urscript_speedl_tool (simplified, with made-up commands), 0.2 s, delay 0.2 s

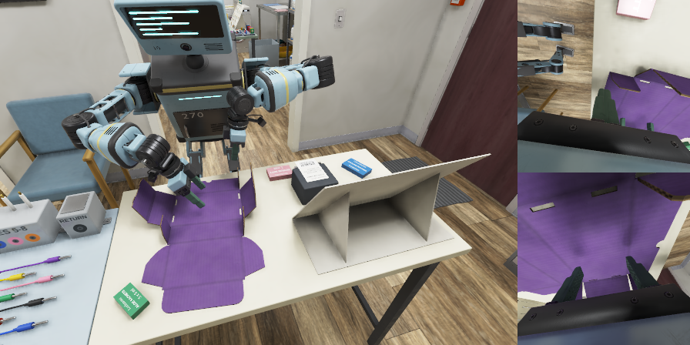R -202 571 605, 48 88 7, -14 0 99, 78. L -100 523 747, -17 99 -2, 14 0 -99, 0. Base. Camera 618, -2 62 78, 100 2 0

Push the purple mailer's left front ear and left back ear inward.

right: speedl(in_tool([0.000, 0.000, 0.000, 0.00, 0.00, 0.00]), a=5)
right: rq_move(75)
left: speedl(in_tool([0.000, 0.000, 0.000, 0.00, 0.00, 0.00]), a=5)
left: rq_move(254)
set_base([0.000, 0.000, 0.00])
